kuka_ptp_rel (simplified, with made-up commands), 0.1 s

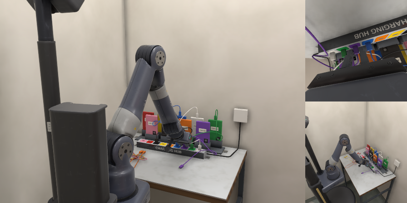R joints 26 38 113 -32 -23 20, 530 -174 58, 74 -13 -65, 18 98 1, 23. Torso joints 494. Base. Camera -804 -391 590, 94 27 -22, 27 -96 -1

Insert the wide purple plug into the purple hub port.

PTP_REL {A1 0.25, A2 -1.13, A3 1.09, A4 -0.52, A5 -0.04, A6 0.32}
GRIP(25.7)
